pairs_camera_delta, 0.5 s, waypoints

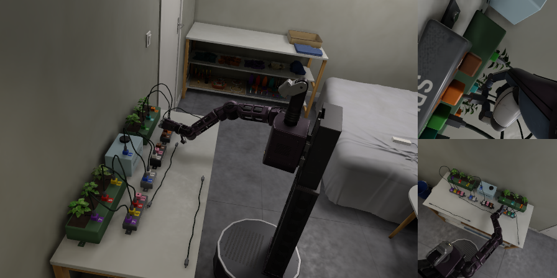R -265 -102 1823, -42 -46 78, -87 -2 -49, 0, tips 13 30 90, 21 43 92, 6 38 53, -8 36 47, -18 35 42. Base. Camera 1075, 12 -82 -57

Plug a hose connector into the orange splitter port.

thumb thumb_x=+2 thumb_y=+9 thumb_z=-4 index index_x=-5 index_y=-7 index_z=-5 middle middle_x=+0 middle_y=+0 middle_z=+0 ring ring_x=+0 ring_y=+0 ring_z=+0 little little_x=+0 little_y=+0 little_z=+0 | base forward=+0 left=+0 turn_left=+0.0
